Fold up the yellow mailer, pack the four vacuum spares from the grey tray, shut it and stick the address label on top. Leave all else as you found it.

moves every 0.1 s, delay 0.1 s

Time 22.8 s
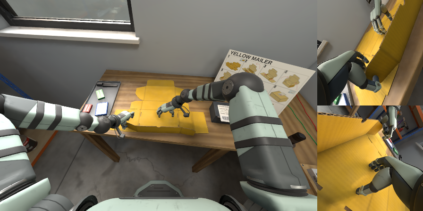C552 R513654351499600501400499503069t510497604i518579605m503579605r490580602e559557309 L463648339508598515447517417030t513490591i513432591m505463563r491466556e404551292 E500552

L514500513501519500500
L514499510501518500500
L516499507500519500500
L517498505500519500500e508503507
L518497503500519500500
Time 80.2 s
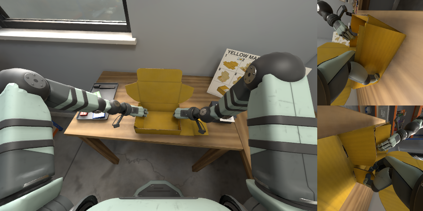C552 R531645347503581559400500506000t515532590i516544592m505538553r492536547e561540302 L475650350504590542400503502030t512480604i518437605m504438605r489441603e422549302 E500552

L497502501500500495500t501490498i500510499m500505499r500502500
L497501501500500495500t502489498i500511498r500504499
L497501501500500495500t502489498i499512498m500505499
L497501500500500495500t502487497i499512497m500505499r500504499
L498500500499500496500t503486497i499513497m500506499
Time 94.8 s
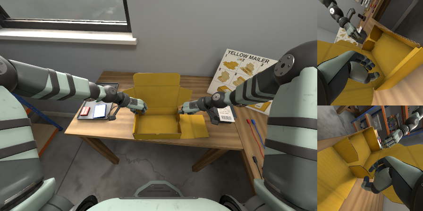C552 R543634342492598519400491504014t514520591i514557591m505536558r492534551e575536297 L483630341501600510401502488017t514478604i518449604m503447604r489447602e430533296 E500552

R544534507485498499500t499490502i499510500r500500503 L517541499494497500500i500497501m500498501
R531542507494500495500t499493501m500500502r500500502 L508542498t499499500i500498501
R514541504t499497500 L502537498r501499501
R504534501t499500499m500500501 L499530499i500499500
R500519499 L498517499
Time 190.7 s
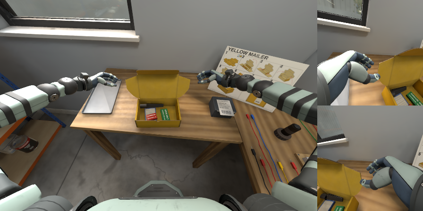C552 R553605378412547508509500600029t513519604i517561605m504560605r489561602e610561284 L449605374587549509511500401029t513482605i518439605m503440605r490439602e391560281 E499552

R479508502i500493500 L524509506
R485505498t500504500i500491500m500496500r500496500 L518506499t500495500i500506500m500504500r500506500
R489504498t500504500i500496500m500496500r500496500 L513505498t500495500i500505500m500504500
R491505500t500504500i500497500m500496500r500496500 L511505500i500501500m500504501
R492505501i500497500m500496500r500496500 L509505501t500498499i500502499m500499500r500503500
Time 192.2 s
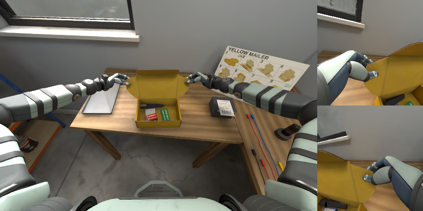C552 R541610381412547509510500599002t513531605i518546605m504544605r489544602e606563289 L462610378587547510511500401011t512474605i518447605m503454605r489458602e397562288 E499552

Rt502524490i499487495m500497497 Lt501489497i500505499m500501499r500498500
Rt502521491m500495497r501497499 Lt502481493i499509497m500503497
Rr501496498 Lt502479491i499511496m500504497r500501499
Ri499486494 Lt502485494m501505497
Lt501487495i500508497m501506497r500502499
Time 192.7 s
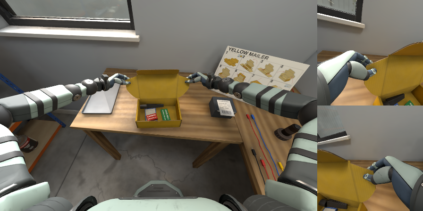C552 R541610381412547509510500599000t513535604i517546606m503544604r489542602e606563289 L462610378587547510511500401000t513464602i517452604m503455605r489456602e397562288 E499552

Lm501507497
hold
Lt501487494i500509497
Lm500507496
hold
Rt501519492
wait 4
R500500496500513500500 L501499496500487499500e495501495
R498500493500527500500 L503500493499473499500e493498492
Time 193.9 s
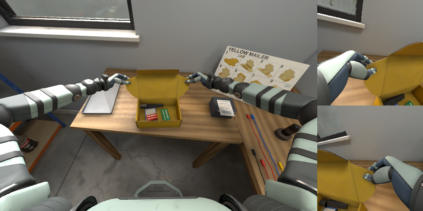C552 R541610381412547511512500599000t513535604i516546605m503544604r489541602e606563289 L462610378587547512513500401000t514464603i518452604m503456605r489457601e397562288 E499552

R497499488500533500500 L504498488499467499500
R496499485499532500500e498496501 L505498486500467500500
R494499485499530500500e490493508 L507498485500469500500t500487495m501508497r501503499
R493500484499529500500e481492516 L510498485499472500500
R490499484499525500500t501519491m501496498r502494497e473490522 L513498484499477500500e534484525
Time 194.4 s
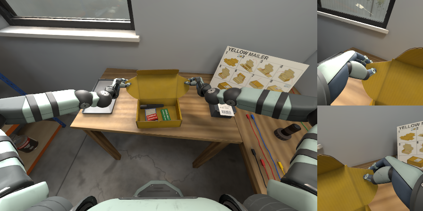C552 R540609377431547555563500578000t512534604i516546605m503545604r489543603e607559288 L463610375567547557565500424000t513464602i518452604m503455605r489455602e396559287 E499552

R487499484500519500500e465490525 L516498484499482500500m501509495r501506497e542484529
R485500485500515500500e457491528 L518499485499485499500e549489531
R484499487500513501500t500512496i501491497m500497499r501496498e452494528 L518499487500487499500t500492497i499506498m501506497r501504498e553496530
R485499490500509501500t500503499i500498499m500499499r500499500e457496522 L517499490500491500500t500498499i500501500m500501500r500500501e547496523
R486500494500506500500t500499500i500501500m500501500r499502501e466497515 L515500494500494500500t500500499i500499500m500499501r500497501e537497515
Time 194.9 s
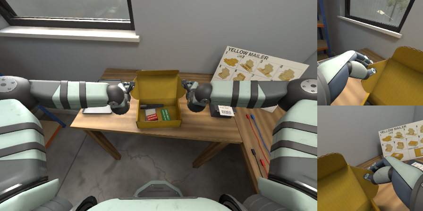C552 R534607370452547574584500555000t513534604i517546606m503545604r490542602e586553301 L469607368547547575584501446000t513464603i518452605m503455605r490457601e420552301 E499552

R487500495t500499500m500502500e472496510 L513500495m500498501e529495509
R487500495499502500500t499500500i500499500m500500501e476495507 L512501495499498499500m499500500e525494506
R488499495499502501500m499500500e477494506 L512500495499498500500t499499500m500500499e525492504
R487499495500502501500t499498500i499500499m500502500r500503500e476494505 L513500495499498500500t499502500i500499499m500498499r500497500e527492504
R486499496500502500500t500493500i499504499m500507500r500507499e474494504 L514501496500498500500t499507501i500495500m500493499r500492500e528491502
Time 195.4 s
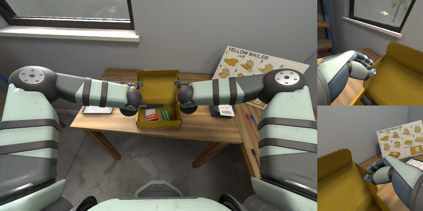C552 R529607368455547576586500551003t512533605i516550606m503547605r489545603e574550304 L475607366543547577587500451005t513467603i518447605m502450606r490454602e434548304 E499552

R485499497500502500500t500497499i500499498m500502499r500503499e473493503 L515501497500498500500t499505501i500498500m501496499r500494500e529490501
R485500498500502500500t500495499i501500498m500504499r500506500e474493502 L515500498t499509501i500496500m501494499r500492500e527492500
R485500499t500498500m500502500e475494501 L515500499500498500500t500505500m501497499r500496500e524495500
R500499498500500500500t500494500i501502498m500506500r501507500e501501500 L500499498500500500500t500507500i499495499m500496499r500494500e499501500
Rt500491501i502504499m500508501r501508500 L494499498t500507500i499495499m500496500r500494500
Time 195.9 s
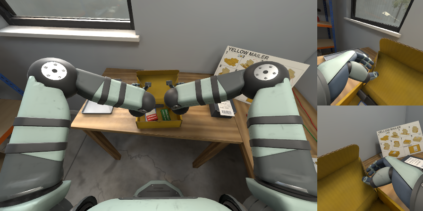C552 R524607368457547577587499549015t512526604i516555605m503554605r489553603e564547305 L480607365541547578588501453022t512476604i518439605m503443605r490444602e444544304 E499552

Rt500491500i502507499m500508500r500508500 Li499494499
Ri502506500m500504501r500506500 Li500497500m500497500
Rt500497500 Li500501501m500499501
Li501504501
Lm500501500
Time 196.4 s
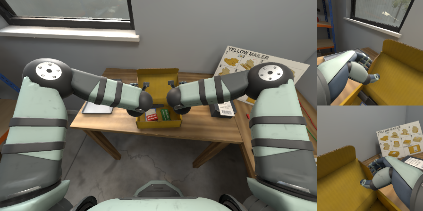C552 R525607367457547577587500549032t512517604i519564604m503561606r489561602e566548305 L478607365542547578588501452033t512481604i517435605m503438606r490439602e442544304 E499552

R500500499500499500500t501499500i500500501m500501500r500501500 L500500498500501500500t500502501i500503500m500499500r500498500
R501500498500496500500 L498501497500504500500m500500499
R505500497500493501500t500498500i500501501m501503499r500503500e522495494 L493501497500507499500t500503501i500501500m500498500r500497500e478495495
R515501499500490501500t500498500 L483501500500510499500t501502500
R525501501500488500500i499500500m500502500 L474499501500512500500
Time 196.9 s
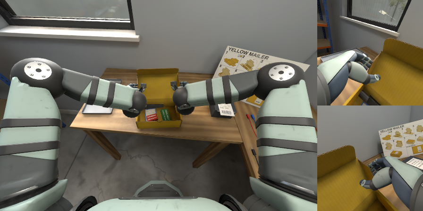C552 R528608367450547573582500557036t513516604i519565605m504563605r489563602e576546302 L475608365549547573583500444035t512484605i518436606m503437605r490436602e433543301 E499552

R528494495500490500500 L472494494500510501500i500500499
R525489486500492500500t500498500i499501500m500502500r500502500 L475488486500508500500i500499500
R523492485500490500500t500497500m500503500r500503500 L477491486500510500500t500503500i500496500m500497500r500497500
R522496489500486500500t500497500 L477496490500514500500i500497500e442514461
R521498494500484500500i500501500 L477498493500516500500e446522460
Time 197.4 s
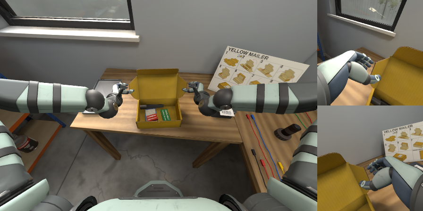C552 R540606364439547563572501569040t512514604i518566605m504566605r489566602e598545289 L464606361560548564573499432039t513486605i518434605m503435606r490435602e409541289 E499552

R523502498500479500500 L474501497501521500500e451529459
R527505501501473500500 L471505501501527501500e459533462
R525507508502469500500 L474507508502531501500e476525477
R519508515502468500500t500499500i500501500r500501500 L481508514501532501500t500501500e495516500
R511509525501469500500t500498500i500502500m500502500r500502500 L489509524501531500500t500503500i500498500m500498500r500498500e511510524
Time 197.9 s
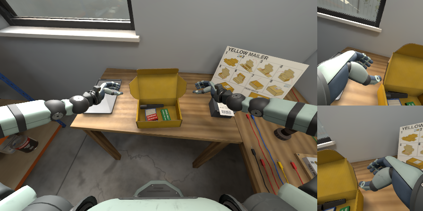C552 R551607365417547531535500594042t512512604i518567605m503567605r489567602e618556272 L452607362582547532536500407041t513487605i518433605m503434606r490433602e386554271 E499552

R504509531500470499500 L496509531500530500500e522512540
R499506523500478499500t500498500 L501507523500522501500r500498500
R499502509 L501502509
hold
hold
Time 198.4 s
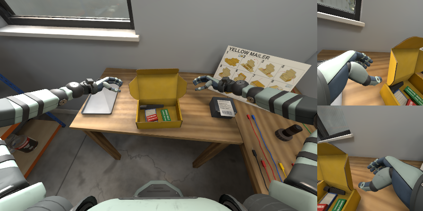C552 R553611372412547499499500600046t512510604i518568605m503569605r489569602e611561283 L450611370588547501501500400046t513490605i518431605m503432606r490431602e392559281 E499552

L500498497500500500500
hold
R499502502
R499501502
R499500500
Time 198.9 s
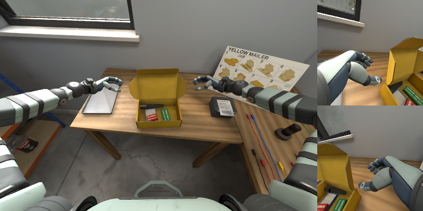C552 R553611373412547500500500600046t512510604i518568605m503569605r489569602e611561284 L450611370588547500501500400046t513490605i518431605m503432606r490431602e393559282 E499552

hold
R500499499
hold
hold
R479500516500495500500t500499500i500501500m500501500r500501500 L520501515500501500500t500501500m500499500r500499500
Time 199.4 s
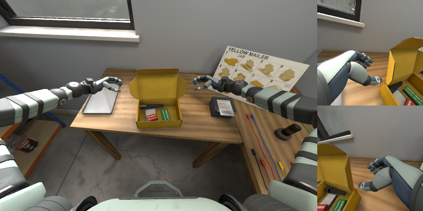C552 R553611374412547500500500600046t512510604i518568605m503569605r489569602e610561285 L450611370588547501501500400046t513490605i518431605m503432606r490431602e392559282 E499552

R460500529500491500500i500502500r500502500 L539502527i500499501m500498500r500498500
R458501520499493500500 L542501519500501500500
R467498501500497500500i500501500r500501500 L533498501m500499500r500499500
R472492488 L528492489
R473492485t500502500i500498500m500498500r500498500 L527492488t500498500m500502500r500502500
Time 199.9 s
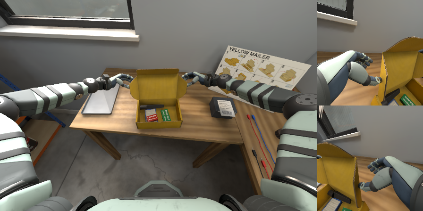C552 R534611379412547491490500600048t511509604i518570605m503569605r489570602e599562294 L468611375588547499499500400048t512491605i518430606m503430605r490429602e402558290 E499552

R474496491t501503500i500499500m500499500r500497500 L526497494i500502499m500503500r500503500
R476501498t502508500i500496500m500498500r500494500 L524501501500500499500t501496500m500504500r500504500
R480502501t503515498i500492499m500496499 L519502503t502495500i500503500m500504500r500505500
R485502500t503515498i500492499m500495499r500495500 L514501501i500505500m500505500r500505500
R489500498t502510498r500496500 L510500499t502501500i500505500r500504500
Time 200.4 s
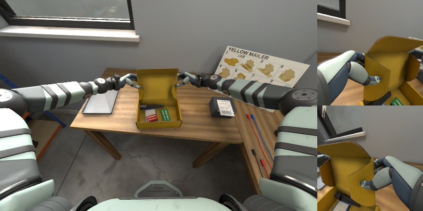C552 R524611378412547491490500600034t511518604i518564605m503566605r489565602e596561296 L478610375588547499499500400041t511487605i518433605m503434606r490434602e406557294 E499552

R491499497t501499500i500499500m500500501 L509500498i500500499m500504500r500504500
R492500498t501500501i500496500m500497501r500495500 L508501499t502495500i500501500m500501500r500504500
R493501499t501501501i500495500m500497500 L506501500t501491499i500502500m500501499
R494501501i500496500 L505501501i500504500r500502500
R495501501t501504500i500497500m500497500r500497500 L505501501t501493499i500505499m500502499r500503500
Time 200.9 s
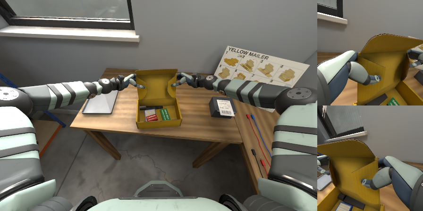C552 R520611378412547492490500600027t512522604i517561605m504562605r489559602e594561298 L482611376588547499499500400035t512485604i518437605m503438605r490440602e408558296 E499552

R495501500t501504499i500497500m500497500r500497500 L504501501i500505499m500502500r500503500
R496501500 L504501501t501495500m500502500
R497501500t500504500i500497500m500498500r500497500 Lt501494499i500503500m500502500r500502500
R497501500t500504500i500496500m500498500 L503501500t501493499i500503500m500503500r500502500
R497502500t500505499i500496499 L503501500t501492499i500504500m500503500r500502500
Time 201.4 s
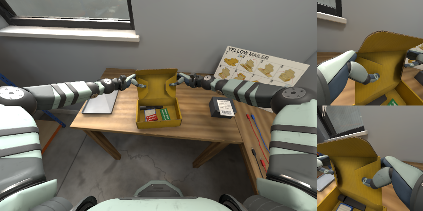C552 R518612379412547492490500600020t512525603i517558605m504558605r489555602e592561299 L484612377588547499499500400025t512479604i518442604m503441605r490443602e410558297 E499552

Rt500507498i500495499m500497499r500498500 L503501500t501491498i500504499m500504499r500502500
R498501500t500508498i500495499m500496499r500498500 L503501500t500491498i500505499m500504499r500503500
R498501500i500495499 L503502500t500491498i500506499m500504500r500503500
R498501500t501507499i500495499m500497500r500498500 L503502500t500492498i500506499m500503500
R499501499t501506499i500494499m500497500 Lt500492498i499507499m500503500r500502500
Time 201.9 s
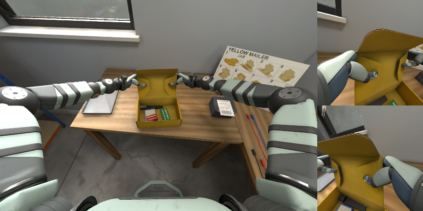C552 R517613380412547492490500600009t512532602i517553604m504554604r489552602e591562300 L485613378589546500500500400012t513472603i518447604m503447604r490447602e411559298 E499552

Rt501507498i500493498m500497500r500498500 Lt500491498i499508498m500504499r500503500
Rt501509497i500492498m500497499r500498500 Lt500491497i499509497m500504499
Rt501510496i500491497m500497499r500497500 Lt500489497i500510497m500504499r500503500
Rt501511496i500490497m500497499 Lt500488496i500511496m500503499
Rt501512496i499489497 Li500512496m500503499r500502500
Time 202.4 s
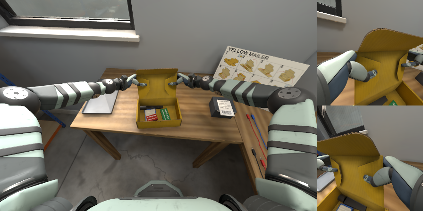C552 R517613380412547492491500600005t513533602i518552605m504549603r489549602e591562300 L485613378589546500500500400006t513469603i518448604m503452603r490451602e411559298 E499552

Rt501512495i499489496 Lt500487495m500503499r500502500
R500499499t500513495i499488496m500497499r500499500
Rt500510496i500491497m500498499 L502500498t500489496i500509497
R501498498t500503499i500497499m500499500 Lt499493498i500507498m500501500
Rt501500500i500501500m500501500r500501500 L501499497t499496499i500504499
R501497498t500499500 L500498496t500498500i500502500
R502497498t500501500 L499498496t500499500i500501500m500500499
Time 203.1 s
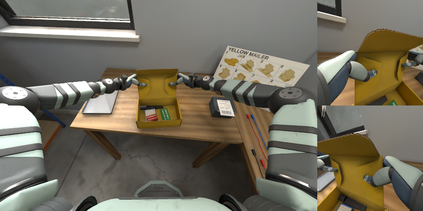C552 R517613380412547492490500600007t512532603i517553605m503550604r489548602e591562300 L485612378589547500500500400007t513469603i518448605m503452604r490453602e411559298 E499552

R503497497t500501500r500501500 L498498497t500500499i500500499r500499500
R503498497t500500499i500501500m500502500r500502500 L497497497t500499499i500502499m500501499r500501500
R504497497t500497499i500505500m500505500r500505500 L496497497i500501499m500501500r500499500
R505497497t500498500i500502500m500503501r500503500 L496497497t500501500i500499500m500498500r500498500
R505498497t500495500i500504500m500505501r500505500 L495497497t500505500i499495500m500494500r500493500
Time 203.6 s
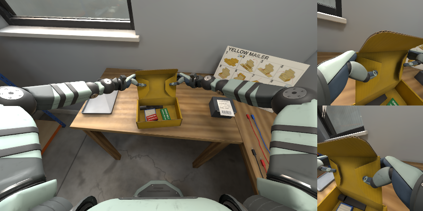C552 R519612379412547492490500600016t512527603i517558605m503554604r489552602e593561299 L483612376588547499499500400010t513471603i518447605m503451603r490452602e409558297 E499552

R505498498t500495501m500504501r500505500 L494497497t500504500i499497500m500495500r500496500
R506497498t500490500i500506499m500509500r500508500 L493498497t500506500i499495500m500492501r500493500
R507497498t500493501i500502500m500504500r500505500 L493498497t500504500i500496500m500496501r500495500
R508498498t501490500i501505500m500504500r500506500 L492498497t500508500i500493500m500494501r500491500
R508498498t501492500i501504500m500502500r500504500 L491498497t499506501m500497501r500494500
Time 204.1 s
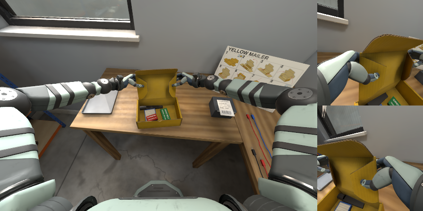C552 R522611378412547492491500600032t512518604i517564605m503562605r489559602e594561298 L480611376588547500499500400026t513480604i517439605m503443604r490444602e407558296 E499552

R510498498t501489500i500507500m500505501r500507500 L490498498t499509500i500495500m500494501r500493500
R511498499t500493500i500504500m500503501r500504500 L489498499i500498500
R514499500t500495500i500504500m500505500r500506500 L486499499t500508499i500496500m500494500r500494500
R517499501t499501500i500501500 L483499499t500504500i500498500m500497500r500497500
R525500501t500501500i500501500m500505499r500505500 L475499499i500495500m500495500r500495500
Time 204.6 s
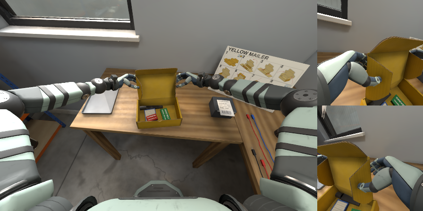C552 R528610379412547492490500600049t513507604i518571605m503567605r489567603e597561296 L474610376588547500499500400044t512491604i517433605m503435605r490435602e404557293 E499552

R530500501m500503500 L470499498t500501501i500496500m500495500r500495500
R522500500 L478499498r500495500
Ri500499500 Li500499500
hold
Lt500499500
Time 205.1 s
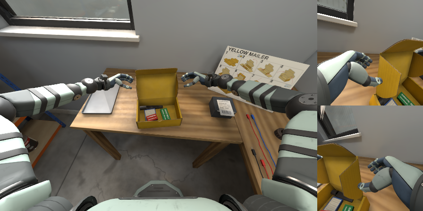C552 R538611380412547492490500600050t513508604i518571605m503571605r489571603e600562294 L464610376589547500499500400051t512493605i517429605m503430605r490429602e400558290 E499552

L500500499
hold
R500498497
R500497496
R500497496
hold
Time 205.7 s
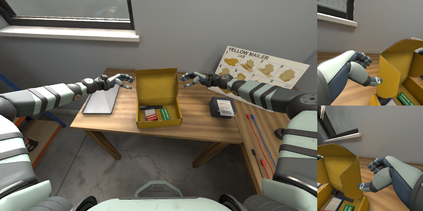C552 R537610379412547492490500600050t513508604i518570605m503571605r489571603e601562294 L464610376588547500499500400050t512492605i517429605m503430605r490429602e400558290 E499552

hold
hold
R499514491501493492500t500497500i500503500m500503500r500503500 L493480495509499508500t500503500i500498500m501497500r500497500
R498529483503485483500t500495500i500505500m500505500r500505500 L486461491517497516500
R495535483506482479500 L490449491519496521500r500498500e494461475
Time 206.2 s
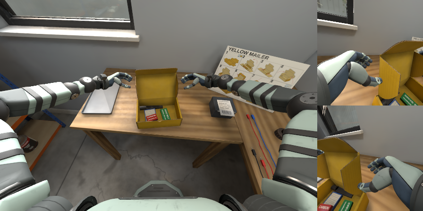C552 R537615376417553486484500599052t513507604i518572605m503572605r489572603e600561293 L462605375585553505500509400052t512493605i517428605m503429605r490428602e400556288 E499552

R492536489508483479500 L500449496517496523500m500499500e506460482
R489538496508483479500 L517449506512497524500
R488538499508484479500 L532454514506497524500
R488536497507488483500 L545465519503497522500
R489531493505492489500 L552478518502497520500
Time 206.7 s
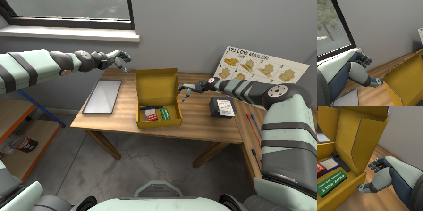C552 R533635373449582474454499589059t513503604i518575605m503575605r489576603e588561302 L468581378555580524497531405055t512495605i517427605m504427605r490426602e408533281 E499552

R491523489502496494500 L556492517502498517500
R492516487 L557502516502499514500
R495509491 L557508516502499513500
R498503496500500500500 L556510514502498512500
L548513504503499510500
